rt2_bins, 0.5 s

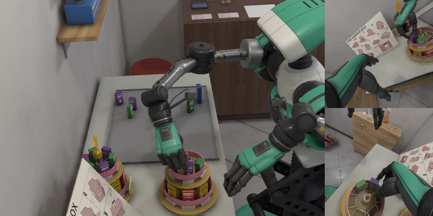R 487 190 170, -30 3 -95, 9 100 0, 5, tips 20 32 125, 18 59 125, 6 44 75, -10 40 66, -22 39 60. L 351 382 260, 0 0 -100, -100 0 0, 96, tips 15 12 123, 21 -106 124, 4 -106 125, -13 -107 122, -28 -104 102. Base. Camera 632 1090 1009, -8 -82 -57, -99 14 -6

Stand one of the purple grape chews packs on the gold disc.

0 127 128 123 128 128 128 255 128 128 128 128 128 128 128 128 128 128 128 128 128 128 128 128 128 128 128 128 128 0 128 128 128 128 128 128 128 128 128 128 128 128 128 128 128 128 128 128
